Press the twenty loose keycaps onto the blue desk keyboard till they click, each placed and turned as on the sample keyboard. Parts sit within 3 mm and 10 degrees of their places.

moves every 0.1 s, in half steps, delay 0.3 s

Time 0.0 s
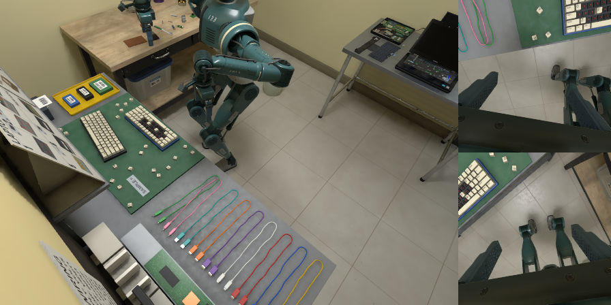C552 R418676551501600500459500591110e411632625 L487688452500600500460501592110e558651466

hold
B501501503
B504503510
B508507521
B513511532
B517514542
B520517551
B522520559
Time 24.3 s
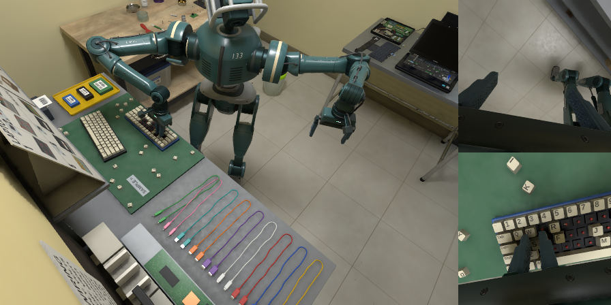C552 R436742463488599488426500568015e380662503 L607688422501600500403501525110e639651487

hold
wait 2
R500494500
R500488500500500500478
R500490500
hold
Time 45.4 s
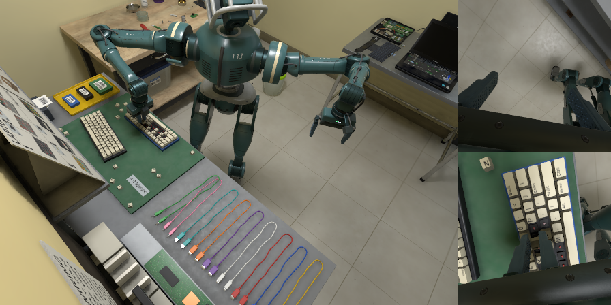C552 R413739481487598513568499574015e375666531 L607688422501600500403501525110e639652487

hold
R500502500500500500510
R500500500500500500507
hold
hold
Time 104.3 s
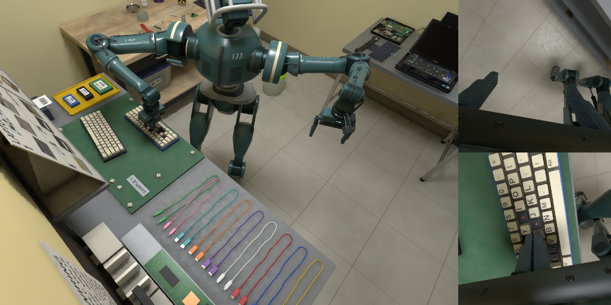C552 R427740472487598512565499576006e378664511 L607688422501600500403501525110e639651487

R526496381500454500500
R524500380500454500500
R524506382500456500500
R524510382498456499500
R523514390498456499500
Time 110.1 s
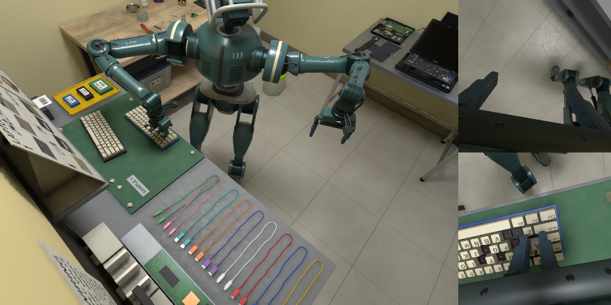C552 R443739463512598513573500432015e381664502 L607688422501600500403501525110e639651487

R498516501e503498497
R500510500e501494496
R500504500e503502497
R500502500500500500510e500502500
R500502500500500500507
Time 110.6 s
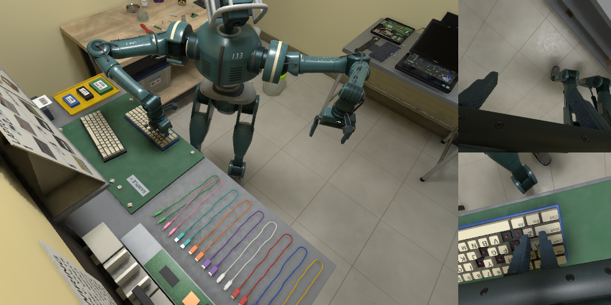C552 R443742463512598513573500432015e381665501 L607688422501600500403501525110e639651487

hold
R500500500
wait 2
R501494498
R499490498500500500478
hold
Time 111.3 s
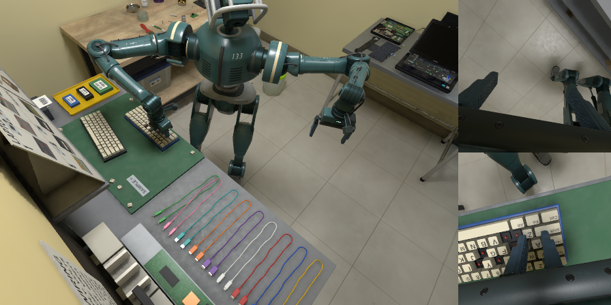C552 R443742463512598514573500432022e381665501 L607688422501600500403501525110e639651487

hold
hold
hold
R502506501
R502514501
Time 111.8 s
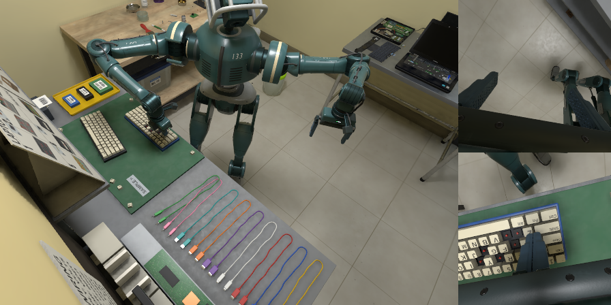C552 R443741463512598513573500432000e381664501 L607688422501600500403501525110e639651487

R500518500
R498520499
hold
hold
hold
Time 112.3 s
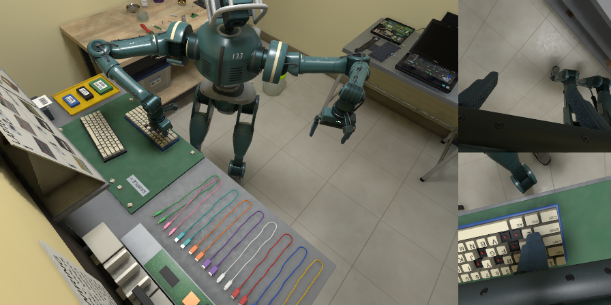C552 R443742463512598513573500432000e381665501 L607688422501600500403501525110e639651487

R509500496
R524482488500500500526
R551476475500496500500
R571480464500494500500
R588492455501492498500
R596500449501492498500e567498405
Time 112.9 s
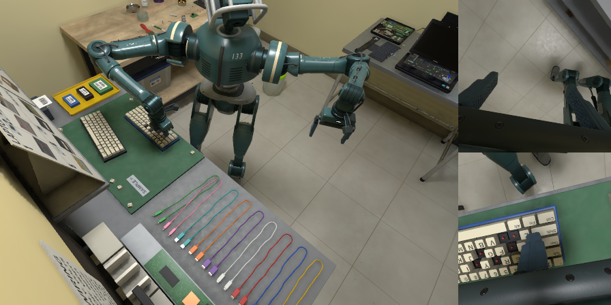C552 R445741462512598513573500432000e382665499 L606688422501600500403501525110e639652487

R593508452500492500500e574502411
R586514456500492500500e572508425
R563520468501494498500
R542520479499496498500
R520514489
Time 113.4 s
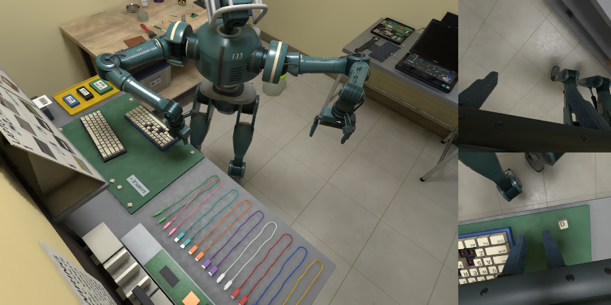C552 R467740451511598515578501437026e397664476 L607688422501600500403501525110e639651487

hold
hold
hold
R498510501499498502500
R496522501499496502500
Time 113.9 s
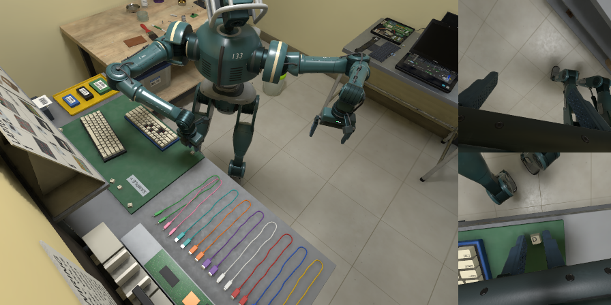C552 R477743446511598515580500440026e406667468 L607688422501600500403501525110e639651487

R498526501
R498522499
R500516500
R500510500
hold
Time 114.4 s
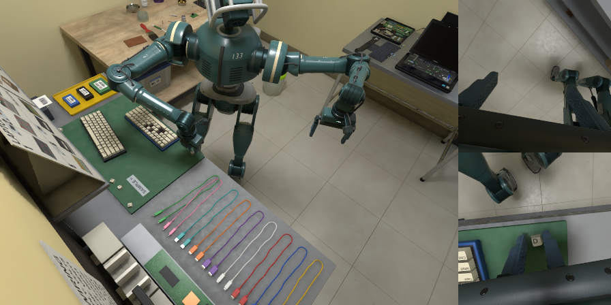C552 R477747446510598515581500441026e406669468 L607688422501600500403501525110e639651487

hold
R500500500498500499487
hold
R500500500500500500500
R500500500500500500496
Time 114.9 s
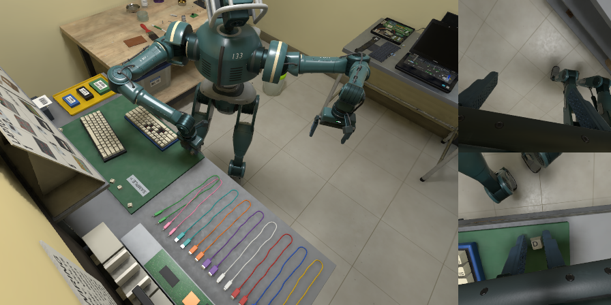C552 R477749446510598515581500441026e407670468 L607688422501600500403501525110e639651487

hold
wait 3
R496488501500496500500
R491474504500486500500
R486466506500464500500
R478468510502440501500
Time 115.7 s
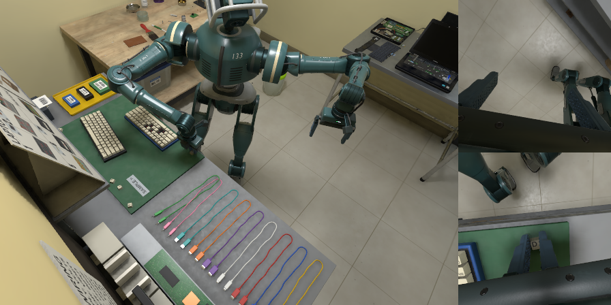C552 R477749446511598514581500441015e406670468 L607688422501600500403501525110e639651487

R466472515502422501500
R459476519500414500500
R457480521500410500500
R457484521500410500500e483480516
R455486520500410500500e480478519
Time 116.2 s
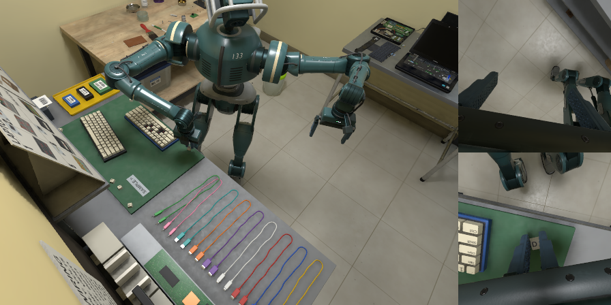C552 R472742448504598518597500477015e404666470 L607688422501600500403501525110e639651487

R452488522500410500500e476482524
R452490522500408500500e473486528
R452494524502410501500e473486530
R452494522502410501500
R452496522500408500500
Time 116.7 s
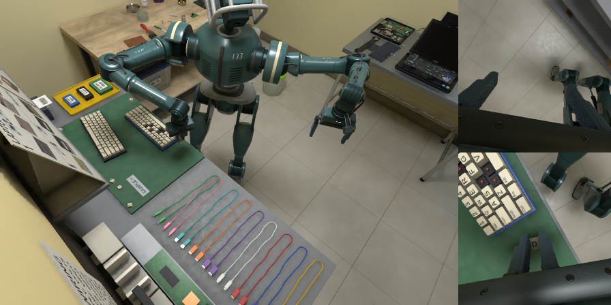C552 R460737454491599515583499555015e399661475 L607688422501600500403501525110e639652487

R452498522500408500500
R452500522499410502500
R452502524499410502500
R452504522500410500500e460496574
R455506520502416501500e467496572
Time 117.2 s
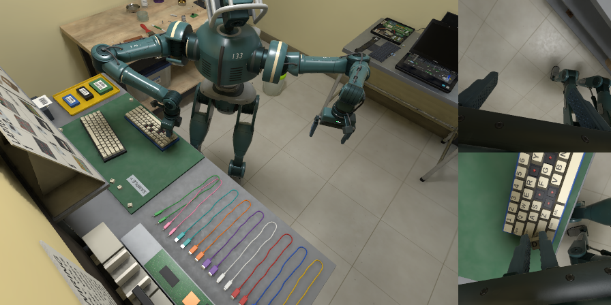C552 R448736459484599505524499597015e390658485 L607688422501600500403501525110e639651487

R462510518502424501500
R473512515500440500500
R483512510499456502500
R491508504499476502500
hold
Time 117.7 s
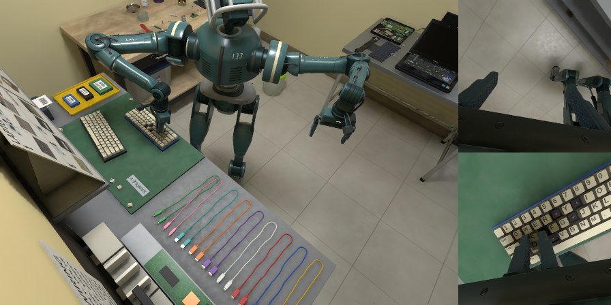C552 R435737465486599491442499582015e380658503 L607688422501600500403500525110e639651487

hold
hold
R502510501
R501518502501500498500
R501516502
R499510502
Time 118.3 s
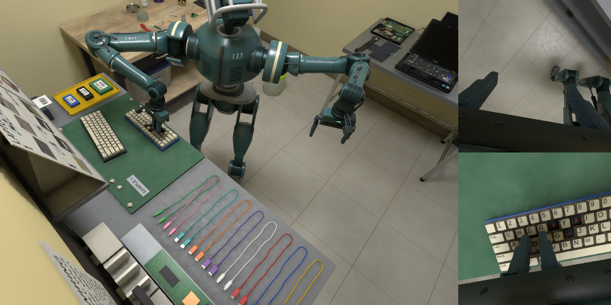C552 R433739466488599488427499568015e378659509 L607688422501600500403501525110e639651487

R500506500
R500504500500500500510
R500500500500500500507
R500500500
hold
